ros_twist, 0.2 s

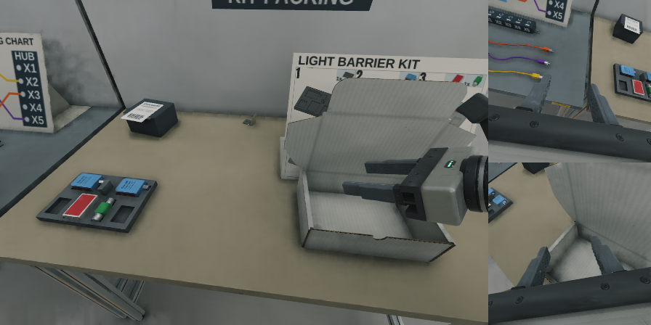R 389 -138 149, 53 63 -57, 77 -64 0, 63. L 162 677 182, 84 7 -53, 8 -100 0, 56. Base. Head 10 42. Camera 122 15 394, 73 13 -67, 17 -98 0

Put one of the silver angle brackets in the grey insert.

right_twist: {linear: {x: 0.000, y: -0.005, z: -0.005}, angular: {x: 0.00, y: 0.00, z: 0.00}}
right_gripper: {position: 0.063}
left_twist: {linear: {x: 0.000, y: 0.000, z: 0.000}, angular: {x: 0.00, y: 0.00, z: 0.00}}
left_gripper: {position: 0.056}
cmd_vel: {linear: {x: 0.000, y: 0.000}, angular: {z: -0.21}}
head: {pan: 0.00, tilt: 0.00}
